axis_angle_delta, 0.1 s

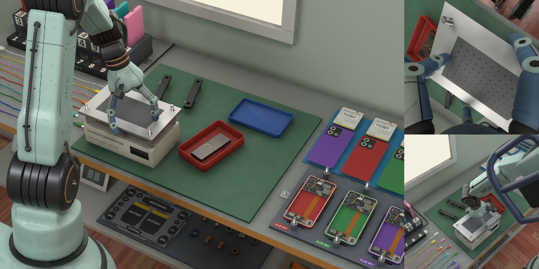R 363 58 115, 1 -32 -95, 0 95 -32, 122, tips 0 -48 146, 75 23 145, -77 25 143. Base. Camera -679 -787 1222, 63 40 -66, 52 -85 -2

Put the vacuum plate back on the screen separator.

position: 0.0 0.0 -0.2; rotation: 0.98 -0.15 0.13 0.4; gripper: 10.7; thumb: 0.0 0.1 0.0; index: -2.4 -0.5 0.6; middle: 2.4 -0.6 0.6
base: 0.0 0.0 0.0
